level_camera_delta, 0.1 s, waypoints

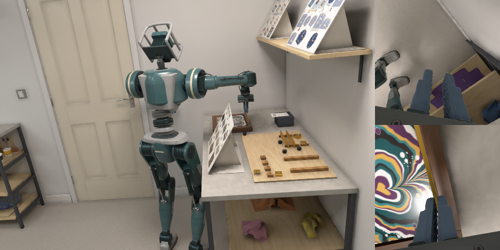R 362 659 2074, 0 100 0, 100 0 -8, 4. L -190 688 2347, 0 100 0, 85 0 53, 16. Base. Camera 770, -3 33 94, 99 11 0

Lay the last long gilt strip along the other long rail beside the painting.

R500500500500499500496 L501500500501500501500 B507504519
